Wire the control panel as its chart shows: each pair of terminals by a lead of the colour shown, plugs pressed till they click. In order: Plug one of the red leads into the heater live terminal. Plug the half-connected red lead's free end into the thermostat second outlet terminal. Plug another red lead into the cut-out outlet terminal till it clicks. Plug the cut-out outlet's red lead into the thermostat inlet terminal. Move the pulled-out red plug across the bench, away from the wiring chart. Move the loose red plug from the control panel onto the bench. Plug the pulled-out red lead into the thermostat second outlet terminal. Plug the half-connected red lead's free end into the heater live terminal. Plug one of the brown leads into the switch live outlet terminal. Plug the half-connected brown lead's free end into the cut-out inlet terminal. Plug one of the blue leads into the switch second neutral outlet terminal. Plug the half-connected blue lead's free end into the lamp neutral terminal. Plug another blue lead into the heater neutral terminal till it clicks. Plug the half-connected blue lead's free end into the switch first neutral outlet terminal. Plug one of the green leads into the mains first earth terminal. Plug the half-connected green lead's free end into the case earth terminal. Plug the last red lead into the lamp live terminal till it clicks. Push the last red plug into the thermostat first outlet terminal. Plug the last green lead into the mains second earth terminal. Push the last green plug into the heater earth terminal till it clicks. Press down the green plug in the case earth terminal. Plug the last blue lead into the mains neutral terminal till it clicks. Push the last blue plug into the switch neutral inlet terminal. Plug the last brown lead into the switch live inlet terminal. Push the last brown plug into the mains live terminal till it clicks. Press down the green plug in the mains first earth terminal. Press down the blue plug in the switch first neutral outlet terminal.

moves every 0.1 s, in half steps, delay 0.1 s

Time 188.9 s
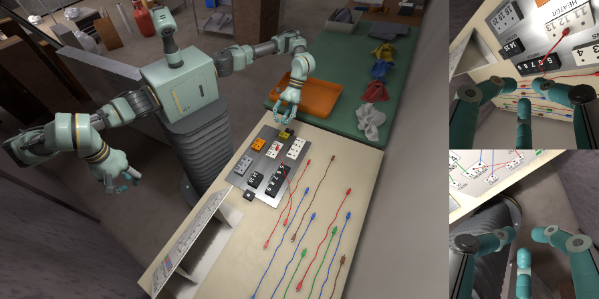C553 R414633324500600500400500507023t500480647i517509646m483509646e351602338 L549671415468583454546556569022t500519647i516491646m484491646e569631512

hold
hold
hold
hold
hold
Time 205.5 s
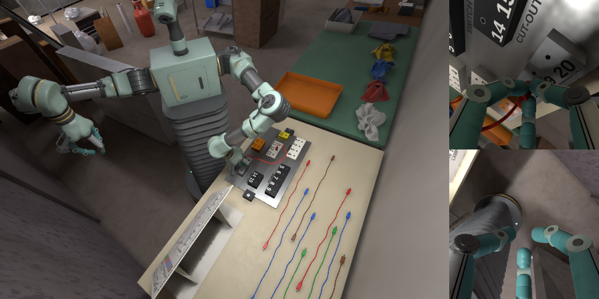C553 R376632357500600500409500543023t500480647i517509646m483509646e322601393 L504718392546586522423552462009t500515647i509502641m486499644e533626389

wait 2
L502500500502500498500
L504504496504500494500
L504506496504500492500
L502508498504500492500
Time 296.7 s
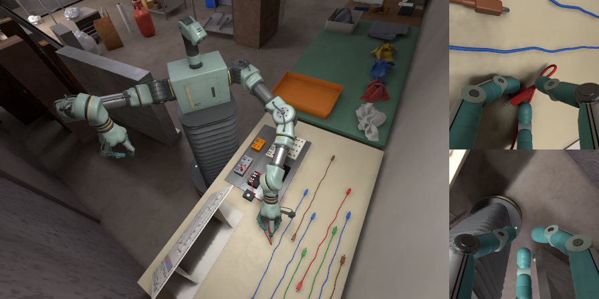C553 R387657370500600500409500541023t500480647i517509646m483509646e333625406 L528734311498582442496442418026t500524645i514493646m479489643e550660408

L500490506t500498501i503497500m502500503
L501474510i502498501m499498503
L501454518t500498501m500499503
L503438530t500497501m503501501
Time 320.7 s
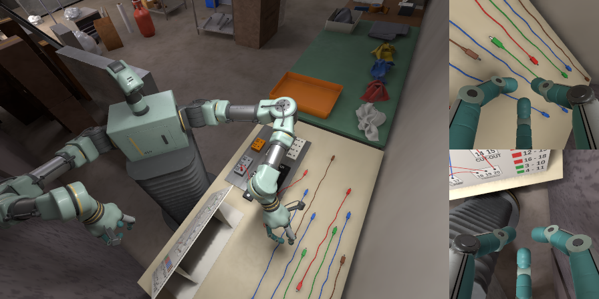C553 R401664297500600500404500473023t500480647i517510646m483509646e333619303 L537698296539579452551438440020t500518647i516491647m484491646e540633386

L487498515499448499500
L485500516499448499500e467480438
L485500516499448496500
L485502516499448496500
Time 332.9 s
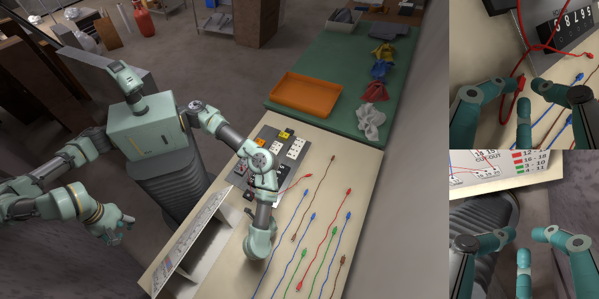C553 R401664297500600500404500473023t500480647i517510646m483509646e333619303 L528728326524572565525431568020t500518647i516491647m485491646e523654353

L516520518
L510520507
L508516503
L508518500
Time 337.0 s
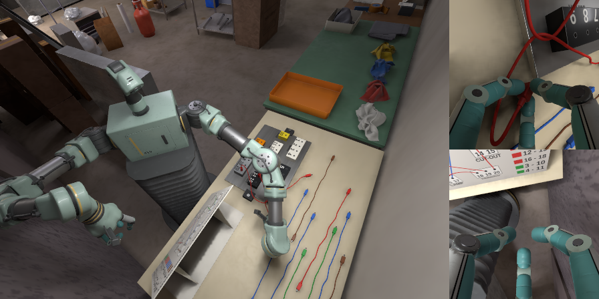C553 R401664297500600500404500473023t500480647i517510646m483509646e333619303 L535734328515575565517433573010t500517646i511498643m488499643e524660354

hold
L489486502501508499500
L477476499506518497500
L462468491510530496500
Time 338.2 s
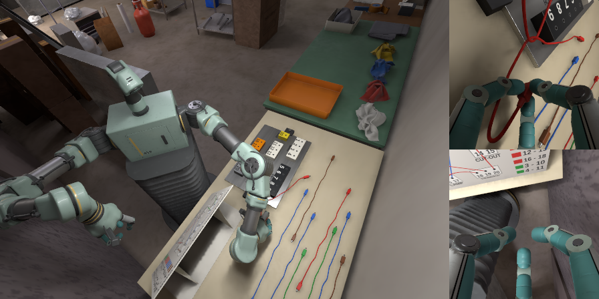C553 R401664297500600501404500473023t500480647i517510646m483509646e333619303 L523726321543566562537425555010t500516646i511498643m488498643e514652344

hold
hold
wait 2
L499486501
L499472501
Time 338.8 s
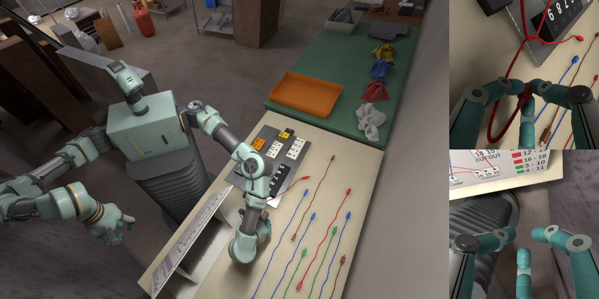C553 R401664297500600500404500473023t500480647i517510646m483509646e333619303 L523726321543566562537425554010t500516646i511498643m488498643e514652344

L499452501500502500500
L500434503
L500412503
L500394503
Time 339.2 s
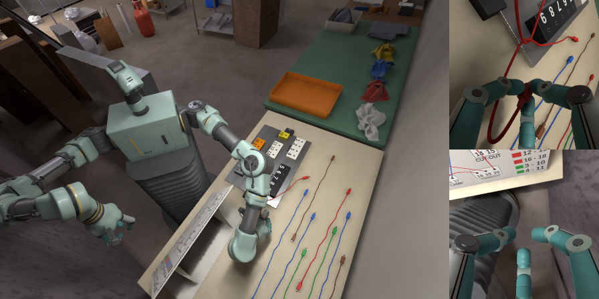C553 R401664297500600501404500473023t500480647i517510646m483509646e333619303 L523721321543566561538425554010t500516646i511498643m488498643e514648345

L499378501
L497372503
L497376503
L497384503
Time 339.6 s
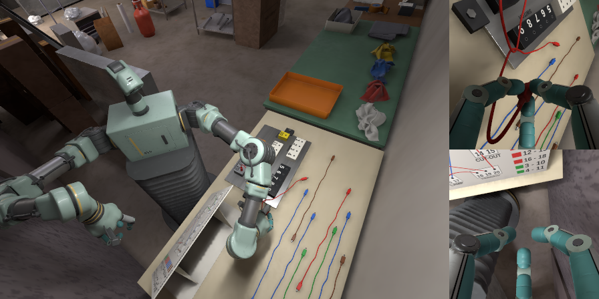C553 R401664297500600501404500473023t500480647i517510646m483509646e333619303 L523704321543566561538425554010t500516646i511498643m488498643e514634347

L499400501
L499416501
L500434503
L500450503
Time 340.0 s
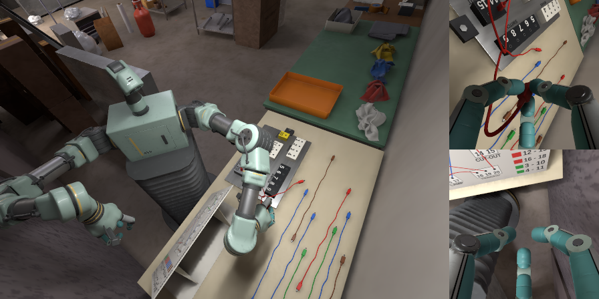C553 R401664297500600500404500473023t500480647i517510646m483509646e333619303 L523687321543566561538425554010t500516646i511498643m488498643e511622349

L498468504
hold
hold
hold
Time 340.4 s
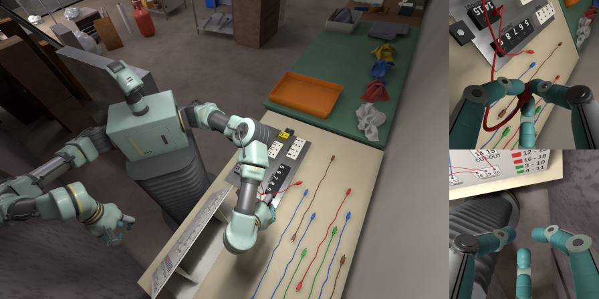C553 R401664297500600501404500473023t500480647i517510646m483509646e333619303 L523681321543566561538425554010t500516646i511498643m488498643e509617350

hold
hold
hold
hold
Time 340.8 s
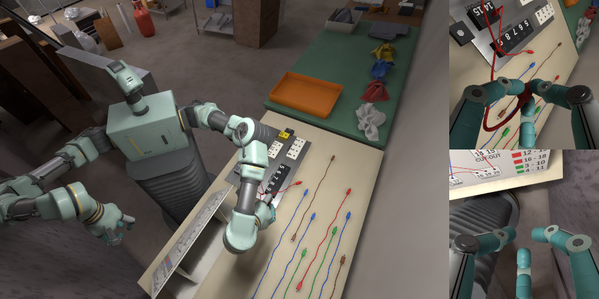C553 R401664297500600501404500473023t500480647i517510646m483509646e333619303 L523681321543566561538425554010t500516646i511498643m488498643e509617350

hold
B499500501
B494497509
B484490525
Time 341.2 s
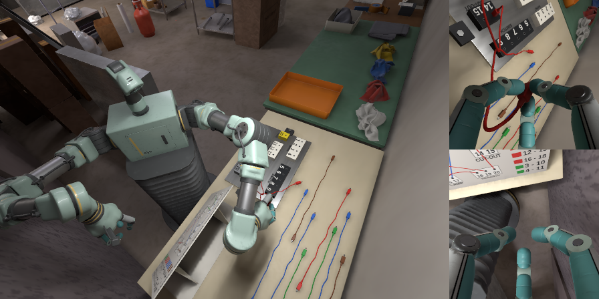C553 R401664297500600501404500473023t500480647i517510646m483509646e333619303 L523681321543566561538425554010t500516646i511498643m488498643e509617351

B473483543
B464477557
B458474566
B455472569
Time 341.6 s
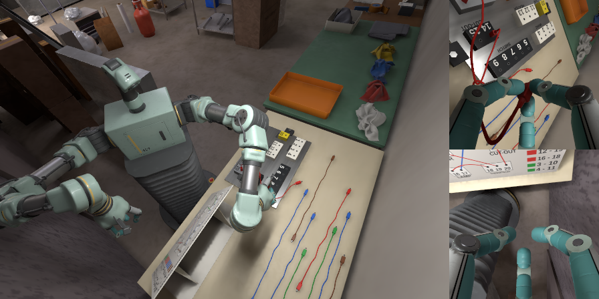C553 R406664307500600500408500461023t500480647i517510646m483509646e337619304 L523681347535566567530425559010t500516646i511498643m488498643e505616379

B457474567
B463477559
B472482545
B483489528
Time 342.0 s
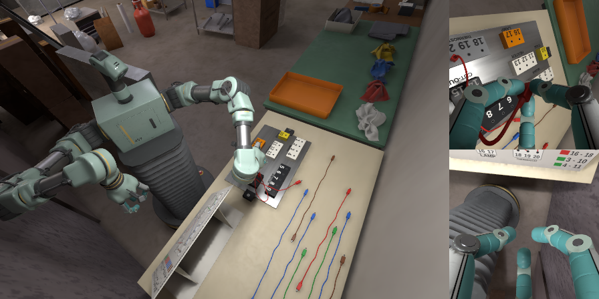C553 R408664322500600500416500446023t500480647i517510646m483509646e342619306 L518681380524566571520425563010t500516646i511498643m488498643e497617403

hold
L504500498
hold
hold
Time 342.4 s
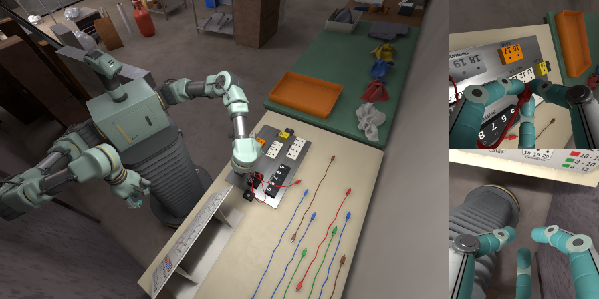C553 R410665324500600501418500442023t500480647i517510646m483509646e343619307 L516682388520566573518425563010t500516646i511498643m488498643e493618411

hold
hold
hold
hold
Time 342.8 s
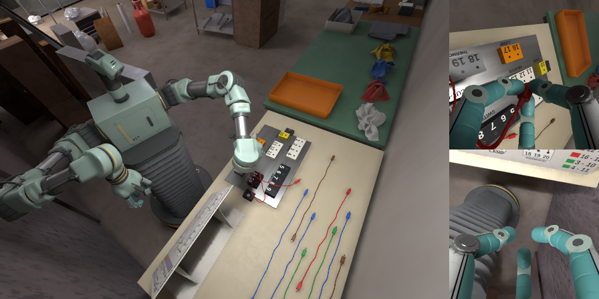C553 R410664325500600500418500442023t500480647i517510646m483509646e343619307 L516681388520566572517425564010t500516646i511498643m488498643e494617412

hold
hold
hold
hold
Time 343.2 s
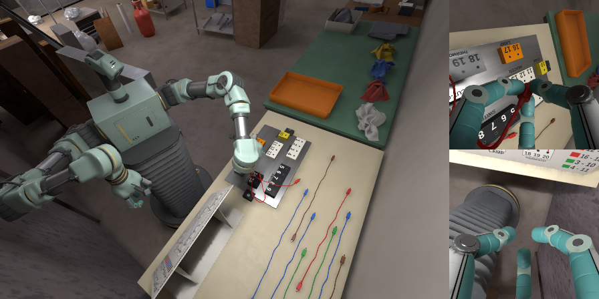C553 R410664325500600500418500442023t500480647i517510646m483509646e343619307 L516681388520566572517425564010t500516646i511498643m488498643e493617411

L488510507496500500500
L479522513490502502500
L475532517477504507500
L475530517465504510500
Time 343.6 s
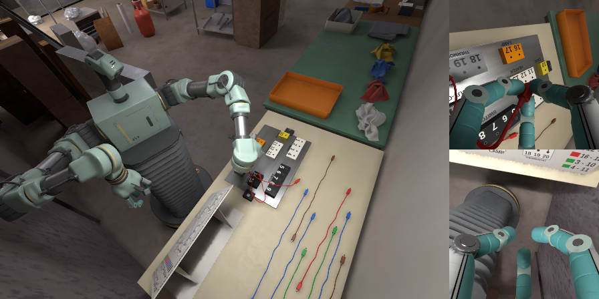C553 R410664325500600500418500442023t500480647i517510646m483509646e343619307 L514683389520568571518427565010t500516646i511498643m488498643e496619415

R499498503 L477526518455504512500
L479522517450504515500
L479522517448504515500
L480524515448502515500
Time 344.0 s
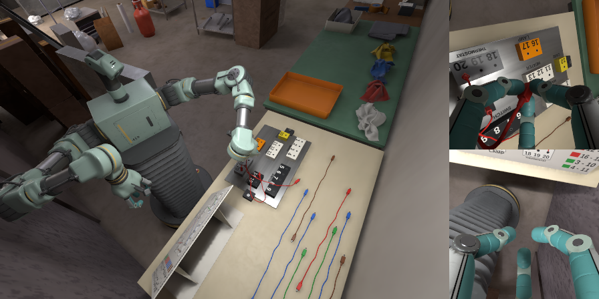C553 R410664325500600500418500442023t500480647i517510646m483509646e343619307 L511688391517581555524442578010t500516646i511498643m488498643e503623427

L482526514448502515500
L484526513449502517500
L487526514449502517500
L487528514449502517500
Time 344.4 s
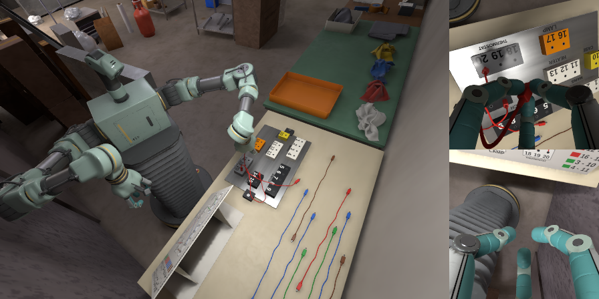C553 R410664325500600500418500442023t500480647i517510646m483509646e343619307 L509693392511595530529468590010t500516646i511498643m488498643e510632444

L488530514449502517500
L489532511449500517500
L491532510451500517500
L493532509451500517500
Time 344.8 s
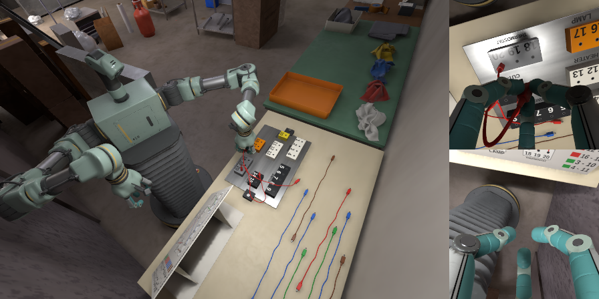C553 R410664325500600500418500442023t500480647i517510646m483509646e343619307 L507699393500600499532500595010t500516646i511498643m488498643e512645466

L493532509449502517500
L495534509449502517500
L497534508449500517500
L498536505451500517500
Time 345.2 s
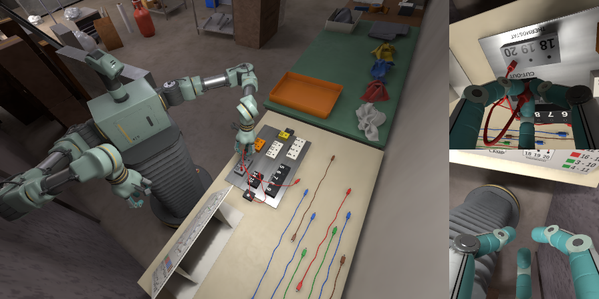C553 R410664325500600500418500442023t500480647i517510646m483509646e343619307 L506704394492597476531525592010t500516646i511498643m488498643e510651478

L500546504460500513500
L499558503471500508500
L499558503
L498550501492500501500
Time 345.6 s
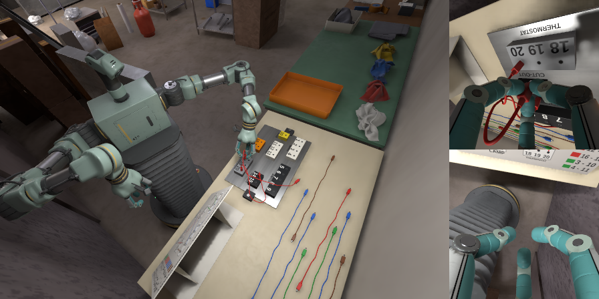C553 R410664325500600500418500442023t500480647i517510646m483509646e343619307 L506712394484587454528549582010t500516646i511498643m488498643e505656491

L498530501
hold
L496504502
hold
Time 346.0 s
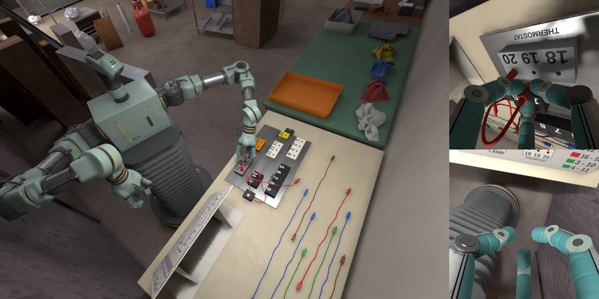C553 R410664325500600500418500442023t500480647i517510646m483509646e343619307 L506718394484586452528551581010t500516646i511498643m488498643e505656491

hold
hold
hold
hold
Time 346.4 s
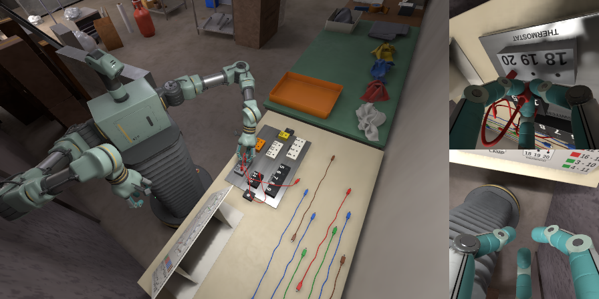C553 R410664325500600500418500442023t500480647i517510646m483509646e343619307 L506718394484586452528551581010t500516646i511498643m488498643e505657491

L496496500
hold
hold
L497496499
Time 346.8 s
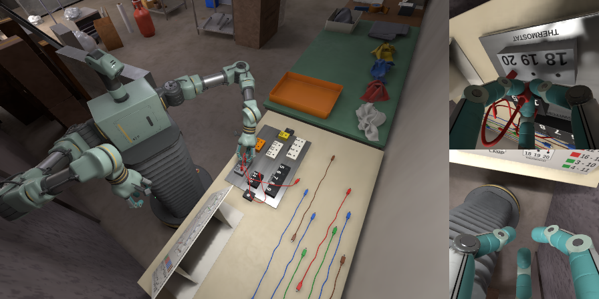C553 R410664325500600500418500442023t500480647i517510646m483509646e343619307 L506718394484586452528551581010t500516646i511498643m488498643e505657491

hold
hold
hold
hold
